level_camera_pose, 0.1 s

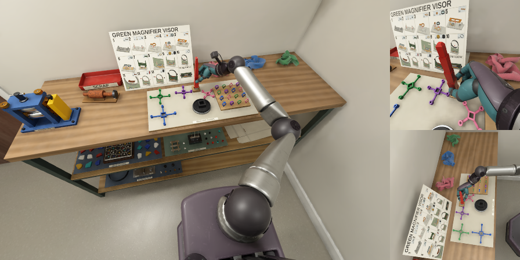R 10 551 723, -69 71 -14, -19 0 98, 6, tips 15 32 124, 16 62 125, 6 44 68, -9 40 60, -21 39 54. Base. Camera 642, 0 82 57, 100 0 0
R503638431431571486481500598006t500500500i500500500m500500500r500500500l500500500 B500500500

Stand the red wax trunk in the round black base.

R505634420434574485482504598000t502517494i502484494m500500497r499500497l500500498
